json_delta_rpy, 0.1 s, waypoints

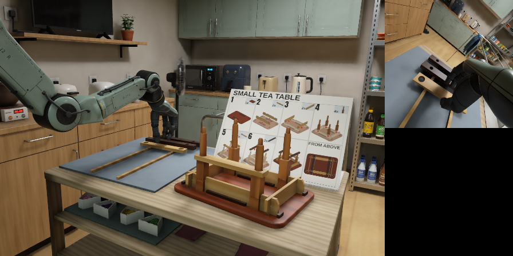R 767 -155 65, 0 0 -100, 99 -11 0, 40, tips 19 26 148, 30 85 150, 8 86 150, -13 48 80. Base. Camera -320 -729 381, 90 37 -22, 38 -92 2

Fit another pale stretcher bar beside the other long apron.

{"arm": {"position": {"x": -0.8, "y": -0.5, "z": -5.1}, "rotation": {"roll": -0.2, "pitch": -0.4, "yaw": -0.1}, "thumb": {"thumb_x": -0.4, "thumb_y": 0.1, "thumb_z": 0.1}, "index": {"index_x": 0.0, "index_y": 0.6, "index_z": 0.0}, "middle": {"middle_x": 0.0, "middle_y": -0.1, "middle_z": -0.1}, "ring": {"ring_x": 0.0, "ring_y": 0.7, "ring_z": -1.0}}, "base": {"forward": -0.3, "left": 0.0, "turn_left": 0.0}}
